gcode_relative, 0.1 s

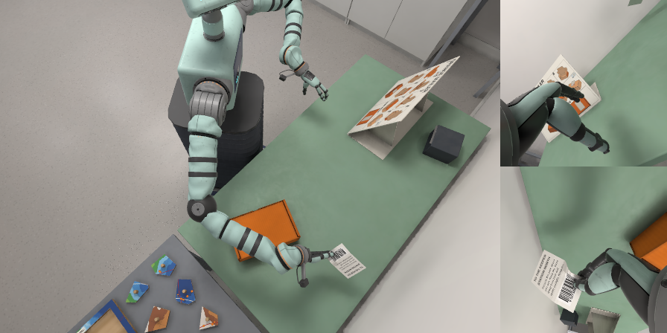R 472 -583 150, 96 26 -6, -10 14 -98, 0, tips 14 33 104, 18 41 105, 6 40 105. L 392 77 142, 27 -15 -95, -84 46 -31, 81, tips 13 10 103, 18 -88 105, 3 -89 106. Base. Camera 265 -737 1143, -10 41 -91, 99 13 -4

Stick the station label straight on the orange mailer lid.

T1 G91 G1 X-0.3 Y-0.5 Z-0.2
T2 G91 G1 X-0.3 Y-0.5 Z0.1 A0.1 B-0.1 C0.0 S80.6
M100 (base) -9.4 -13.6 -3.1
